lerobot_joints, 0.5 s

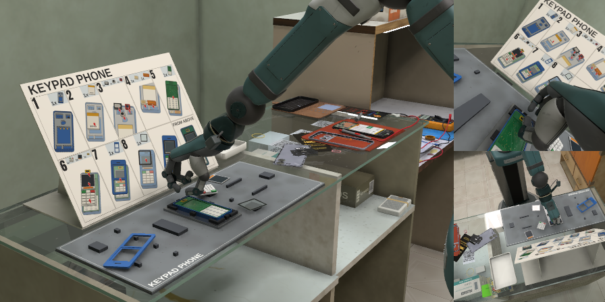R joints -2 34 104 2 13, 672 46 33, 6 13 -99, 99 -14 4, 5, tips 18 33 106, 18 61 108, 7 44 74. Torso joints 675. Camera 74 1033 534, 43 -84 -33, -89 -45 -1
{"j1.pos": -2.2, "j2.pos": 33.8, "j3.pos": 104.0, "j4.pos": 2.1, "j5.pos": 12.7, "grip.pos": 5, "thumb_x.pos": 17.6, "thumb_y.pos": 32.8, "thumb_z.pos": 106.5, "index_x.pos": 18.2, "index_y.pos": 61.2, "index_z.pos": 108.2, "middle_x.pos": 6.5, "middle_y.pos": 43.6, "middle_z.pos": 74.3, "t1.pos": 675.2}

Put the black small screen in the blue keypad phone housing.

{"j1.pos": -1.2, "j2.pos": 32.8, "j3.pos": 102.8, "j4.pos": 6.7, "j5.pos": 14.4, "grip.pos": 4, "thumb_x.pos": 17.6, "thumb_y.pos": 33.0, "thumb_z.pos": 106.4, "index_x.pos": 17.7, "index_y.pos": 61.1, "index_z.pos": 108.5, "middle_x.pos": 6.5, "middle_y.pos": 43.7, "middle_z.pos": 74.6, "t1.pos": 675.2}
